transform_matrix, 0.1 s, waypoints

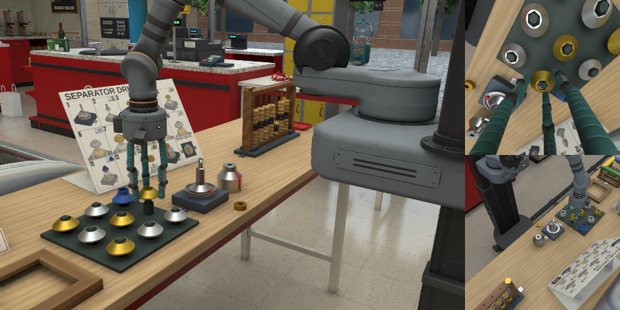R 569 140 868, 0 -1 -100, 16 99 -1, 53. Base. Camera -108 802 1263, 52 -79 -31, -83 -56 2
matrix: -0.988 0.155 0.000 0.569 0.155 0.988 -0.006 0.140 -0.001 -0.006 -1.000 0.868; gripper: 0.053
base: 0.000 0.000 0.000

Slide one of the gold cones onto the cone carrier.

matrix: -0.989 0.145 -0.007 0.566 0.145 0.989 -0.002 0.127 0.006 -0.003 -1.000 0.912; gripper: 0.047
